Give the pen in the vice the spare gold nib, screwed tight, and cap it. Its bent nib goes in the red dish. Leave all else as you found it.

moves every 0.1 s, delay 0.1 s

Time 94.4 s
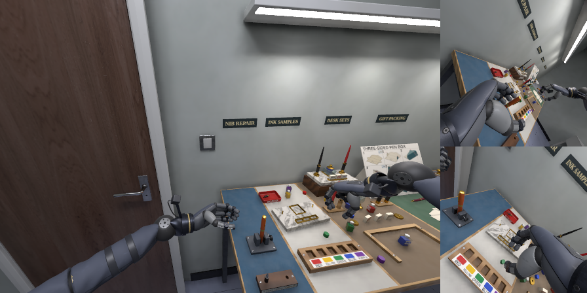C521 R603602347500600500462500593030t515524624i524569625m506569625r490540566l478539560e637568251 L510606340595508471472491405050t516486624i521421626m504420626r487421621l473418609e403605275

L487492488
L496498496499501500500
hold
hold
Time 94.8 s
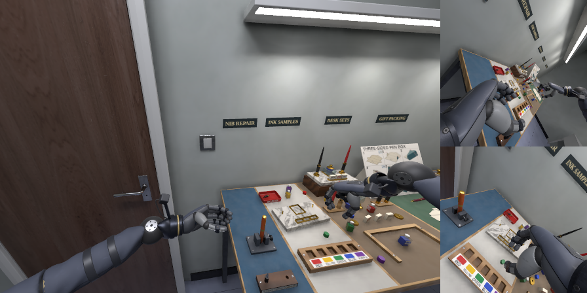C521 R603602347500600500462500593030t515524624i524569625m506569625r490540566l478539560e637568251 L505603336595507470472487405050t516486624i521421626m504420626r487421621l473418609e394600272

hold
hold
hold
hold
hold
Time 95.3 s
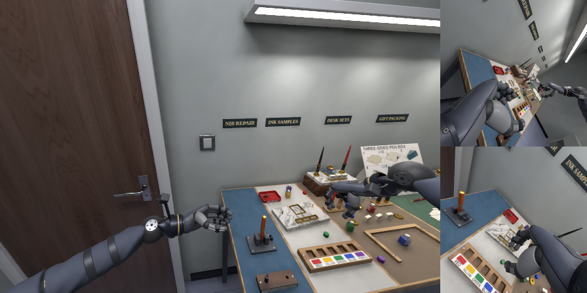C521 R603602347500600500462500593030t515524624i524569625m506569625r490540566l478539560e637568251 L505603336595507470471487405050t516486624i521421626m504420626r487421621l473418609e395600272

hold
hold
hold
hold
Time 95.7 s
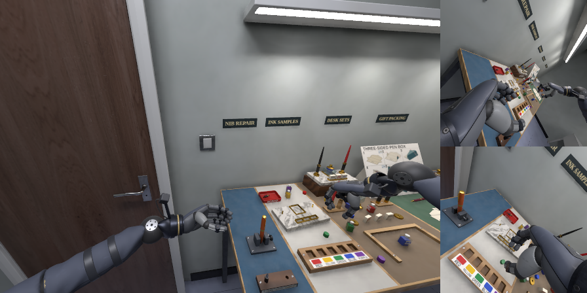C521 R603602347500600500462500593030t515524624i524569625m506569625r490540566l478539560e637568251 L505603336595507470471487405050t516486624i521421626m504420626r487421621l473418609e395600272

hold
hold
hold
hold
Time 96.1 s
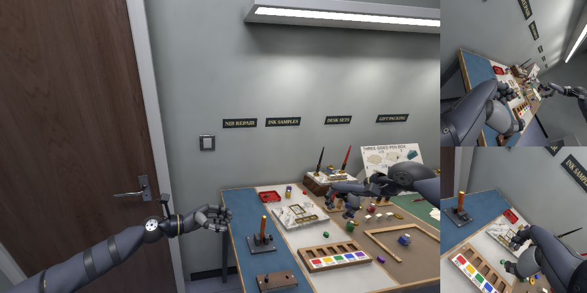C521 R603602347500600500462500593030t515524624i524569625m506569625r490540566l478539560e637568251 L505603336595507470471487405050t516486624i521421626m504420626r487421621l473418609e395600272

done
